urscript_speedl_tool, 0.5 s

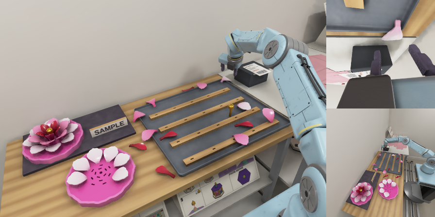R 308 548 1013, 13 95 30, -74 -10 67, 58. Base. Camera 615, -5 59 81, 100 8 0

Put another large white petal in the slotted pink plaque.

speedl(in_tool([-0.001, 0.000, 0.005, 0.00, 0.00, 0.00]), a=5)
rq_move(51)
set_base([0.000, 0.000, 0.000])
